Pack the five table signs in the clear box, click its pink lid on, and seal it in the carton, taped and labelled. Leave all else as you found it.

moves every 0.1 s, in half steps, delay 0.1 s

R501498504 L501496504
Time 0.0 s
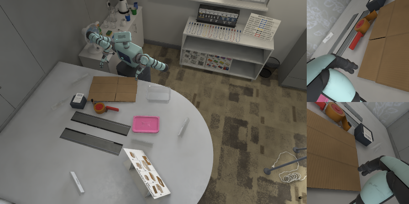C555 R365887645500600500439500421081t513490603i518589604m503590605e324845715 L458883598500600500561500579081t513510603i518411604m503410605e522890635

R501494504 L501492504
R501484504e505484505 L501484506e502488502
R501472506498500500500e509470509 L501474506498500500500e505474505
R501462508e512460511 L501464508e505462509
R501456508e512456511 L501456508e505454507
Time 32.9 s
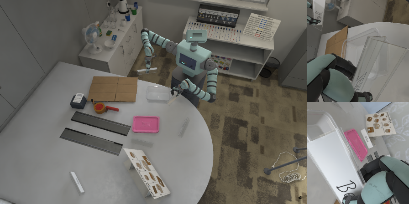C555 R478871606480598500500500400027t513517604i518558605m503557605e474829702 L542884540485594468571488431025t513480604i518442605m504443605e622878527

R489506508 L459502522494534503500e448510515
R489508508 L459504522494536501500e446506517
R489508508 L459504522494536501500e448498515
R487506510 L459502522494534501500e450498517
R487508510 L459504522494534501500
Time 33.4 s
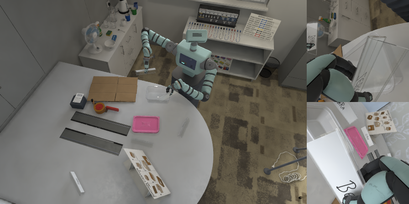C555 R474874608480598500500500400027t513517604i518558605m503557605e476828704 L529886546474592471544484411025t513480604i518442605m504443605e607879531

R489508508 L458502520492534501500
R489508508 L458502520492536501500
R489506508 L460504520494536501500
R491506507 L461504522494534503500
R491506507 L462508519494532503500
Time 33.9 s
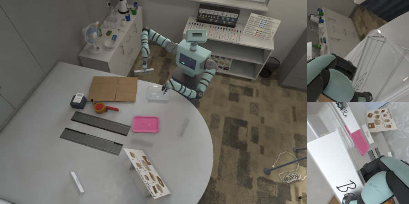C555 R469877610480598500500500400027t513517604i518558605m503557605e477827706 L515888552465591476511479403025t513480604i518442605m504443605e593875537

R493506505 L468520516496528501500
R494504503 L478542513496520501500
L491568507e498530516
R504496501t500513498 L502580502498502502500e513536508
L506578499e517532506
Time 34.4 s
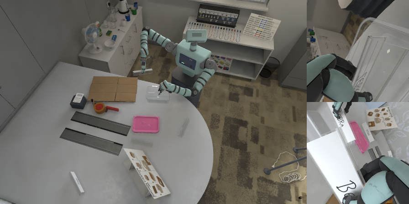C555 R467879611480598500500500400027t513517604i518558605m503557605e477827707 L508901555461590480493475403025t513480604i518442605m504443605e589880542

L506568499e511528509
L504556499
L502544502500500500500
L502534502
L504522501t501493499i500505499m500503499
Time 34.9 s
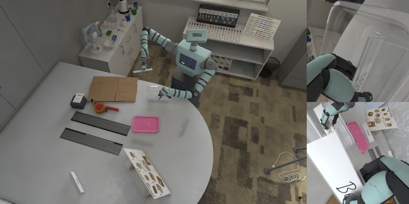C555 R467879611480598500500500400028t512517605i518558605m503557605e478827707 L508917555460590480492475403025t513480604i518442605m504443605e591886544

L504508501t500499500i500499500m500500501
L504504499t500499500i500497501m500498501
Rt502514497m501497499 Lt500499499i500496500m500497500
Lt500499499i500497500m500497499
Lt500500499i500497500m500496500
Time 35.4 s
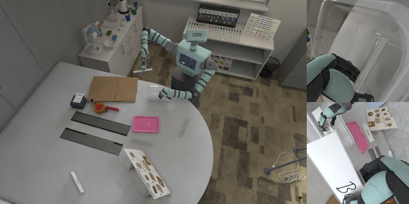C555 R467879611480598500500500400028t512517605i518558605m504557605e477827707 L508920555460590480493475403031t513484605i517440605m504442605e592888545

Lt500503500i500494501m500494501
Li500494501
Lt500502500i500497500m499497500
Li500501500
L504482499
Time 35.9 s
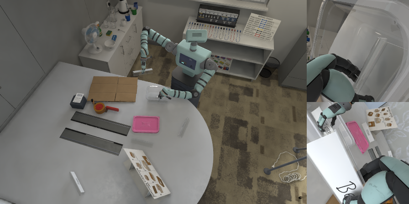C555 R467879611480598500500500400027t512517605i518558605m504557605e477827707 L508920555460590480493475403039t513487604i518434605m504436605e592888545

L504452501i500501500
L502428502
L502422500
L504422499
Rt503514497m500497500 L504422499
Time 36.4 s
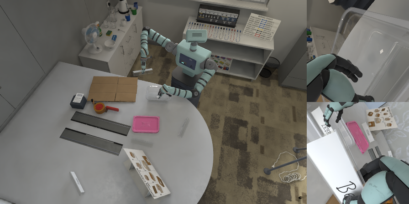C555 R467879611480598500500500400027t512517605i518558605m504557605e477827707 L508907555460590480493475403039t513487604i517435605m503435605e591881542

L504436499
L502468502
L502490500
hold
hold
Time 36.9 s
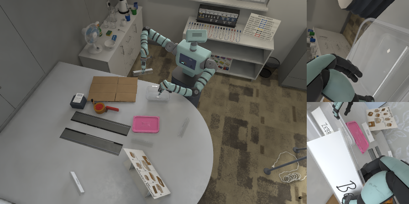C555 R467879611480598500500500400027t514517605i518558605m504556606e477827707 L508895555460590480493475403039t513487604i517435605m503435605e589873539

L504498501
hold
R508496499
hold
hold
R521500479500500502500 L531498463504484501500t500501500i500498500m500498500
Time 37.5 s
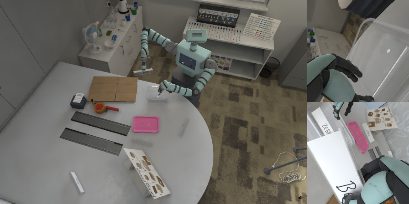C555 R467879611480598500500500400027t514517605i518558605m504556606e477827707 L508895555460590480493475403039t513487604i517435605m503435605e589873539

R539504460501500504500 L558498425508470501500t500507500i500493500m500493500e564522467
R544504454503502506500 L567498412508466501500t500512500i500488500m500488500
R546506453503502506500 L569498412508464501500
R544506456503502506500t500514497m500497499 L567498414508464501500
R543506460503502506500 L565498416508466501500
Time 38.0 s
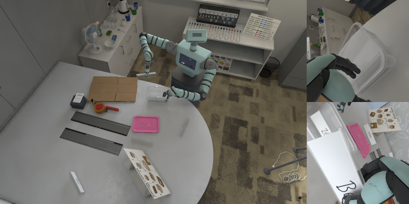C555 R478882599476597503498503400027t514517605i518558605m504556606e468837692 L525895532466591475525483405062t513498604i518423605m503424605e609877530

R541506460503502506500 L564498419508466501500
R541508460503502506500 L563498417508464499500e559506488
R543506458501500506500 L563500415508464499500
R542506456501500506500 L565500414508466501500
R542506456503502506500 L565498414508466501500
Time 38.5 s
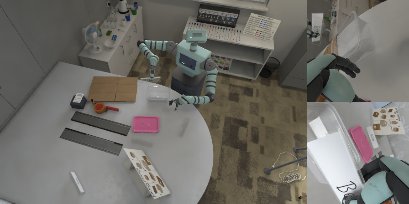C555 R488884588471596505497504400027t513517605i518558605m504556606e464843675 L541896511474593473552490415063t513499604i518423605m503423605e623878526

R543506458503502506500 L565498416508464501500
R543506460503502506500 L565498416506464501500
R543508460503502504500 L563498417506464501500
R541508460501502504500 L563498417508464499500
R539508460501502506500 L562498419508466499500
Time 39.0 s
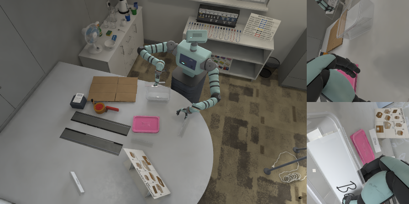C555 R500887575466594509494507400027t513517605i518558605m504556606e466846649 L561896484483595474580498440063t513499604i518423605m503423605e637875525

R536516465503500506500 L557498428506470499500
R530530472503500504500 L548498439504474499500
R518556483 L525496464502484500500
R506580497498500500500 L507494491
R499584506 L499494504498498500500
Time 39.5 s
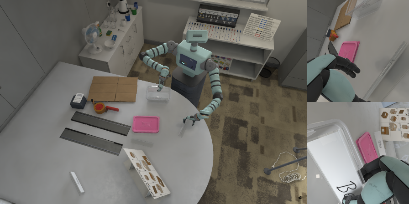C555 R507898567463592511493509401027t513517605i518558605m504556606e470851638 L572897470488596476590501456063t513499604i518423605m503423605e639871524

R499576508
R501564506
R500552502
R500540502
R501530504t501510498i499492498m500498499
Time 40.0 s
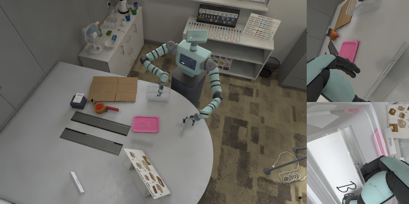C555 R506918568463592511493509401027t513517605i518558605m504556606e472867639 L571896470488596475590500457063t513499604i518423605m503423605e639872524

R500514502t500503500i500497500m500499500
R500502502t500499500i500501500m500501500
Rt500499500m500502500
Rt500499500i500502500m500503500
Rt500498500i500503500m500503500
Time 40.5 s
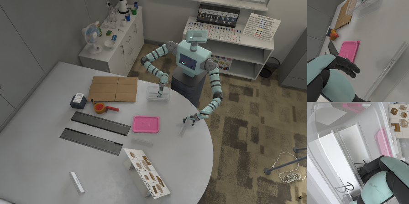C555 R507920568463592510493508401031t513515605i518559606m504558605e472868639 L571896470488596475590500457063t513499604i518423605m503423605e639872524

Rt500495500i500506500m500507500
Rt500497500
Rt500500499
Rt500502500
R501492504t500502500
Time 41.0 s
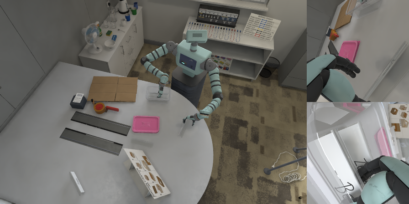C555 R507920568463592511493509401040t513512604i518565606m504565606e472868639 L571896470488596475590500457063t513499604i518423605m503423605e639872524

R501464504
R498434502
R500424502
R501422504
R501422504
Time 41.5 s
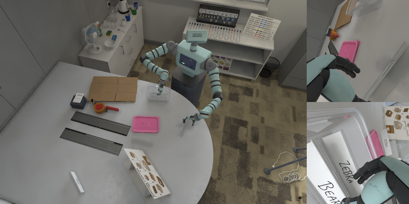C555 R506905568463592510493508401039t513513605i518565606m504565606e470858638 L571896470488596475590500457063t513499604i518423605m503423605e639872524

R500428502
R500456502
R501484504
hold
hold
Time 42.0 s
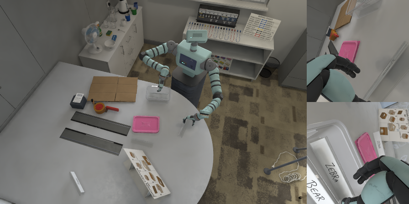C555 R506895568463592510493508401039t513513605i518565606m504565606e470851638 L571896470488596475590500457063t513499604i518423605m503423605e639872524

hold
hold
R499498504
R497498505
hold
R499498504
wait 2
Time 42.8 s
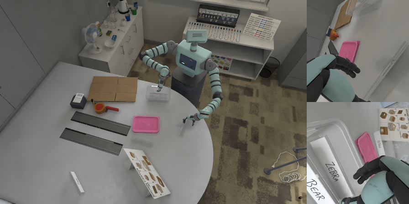C555 R506895568463592510493509401039t513513605i518565606m504565606e469851638 L571896470488596475590500457063t513499604i518423605m503423605e639872524

L489522510t500497500i500501500m500501500
L476546515500502500500t500493500i500504500m500502500
L474554516t500498500i500502500
L478554515498502498500t500495500i500503500m500502500
L484552512t500497500i500503500m500502500
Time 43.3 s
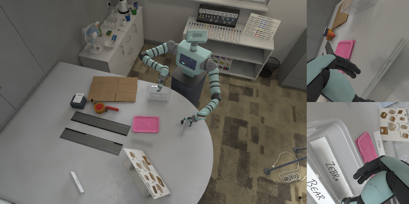C555 R506895568463592511493509401039t513513605i518565606m504565606e469851638 L566908472488596475590500456056t513494604i517426605m503425605e636878526

L491552509i500504500m500505500
L497550506t500495500i500504500m500502500
L501546504t500499500i500502500m500502500
L503526504m500502500
hold
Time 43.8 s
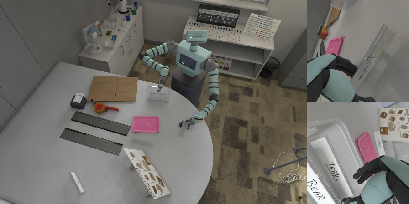C555 R506895568463592510493508401039t513513605i518565606m504565606e469851638 L565921473488596475590500456048t513490604i517430605m503429605e635883528

hold
L500496502t500497500i500503500m500502500
Lt500495500i500505500m500505500
Li500505500m500505500
Lt500496500i500505500m500505500
Lt500496500i500505500m500505500
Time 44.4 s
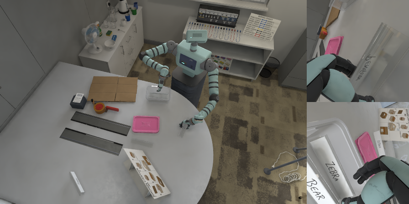C555 R506895568463592510493509401039t513513605i518565606m504565606e469851638 L565922473488596475590499456038t513486604i517435605m504435605e635883528

Lt499496500i500505500m500505500
Lt499496500i500505500m500505500
Lt500496500i500502500m500505500
Lt500501500i500499500m500505500
Lt500498500i500502500m500501500
Lt501492499i500506499m500501499
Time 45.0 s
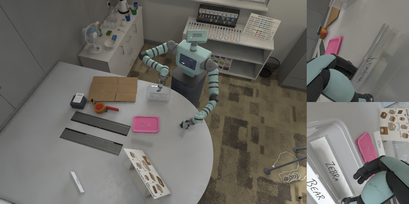C555 R506895568463592510493508401039t513513605i518565606m504565606e469851638 L565921473488596475590499456031t513484605i517439605m504442606e635883528

Lt501486497i500509498m500503498
L501490504t501485497i500509498
L499462504t501485497i500509498m500505499
L498430502
R499496506 L499416504i500510498
R495494511500500498500t500498500i500502500m499503500 L499418508500502500500
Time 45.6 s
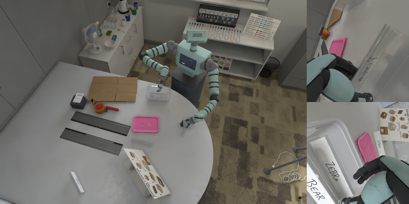C555 R506895568463592511493509401039t513513605i518565606m504565606e469851638 L565911473488596475590499456028t513482604i518441605m503442605e636878526

R485490520499500496500t500492500i500508500m499508500 L494426517500506500500
R474486532497498492500t500488500i500512500m500512500 L489436526502510502500
R462482546496498488500 L485448536502512502500
R449478557496498486500 L480458547500516500500
R441472569496498484500 L477466554500520500500
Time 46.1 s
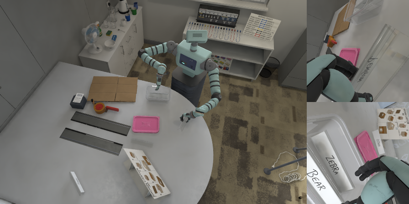C555 R501893574469595509494507400060t513503605i518576606m504576606e466850650 L563896478486596476586500450028t513482605i518441605m503442605e636873524

R435470573496498482500 L474470558500522500500
R432470576496498482500 L474472560500522500500
R434470576498498482500 L474474558500522500500e480500501
R434470576497498480500 L474476558502522500500
R433472574495498480500 L476476558502522500500
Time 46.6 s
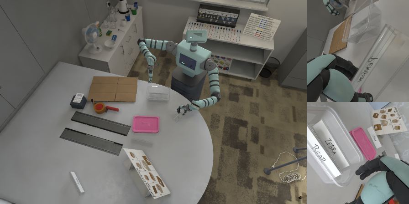C555 R481885596486599504498504400063t513501605i518577606m504577606e468839691 L554887495481596479573499432028t513482605i518441605m503442605e633871523

R433472574496498482500 L476474558502522500500
R438472567496498484500 L477474554500520502500
R463480541499498490500 L488484532500512500500
L497494510
hold
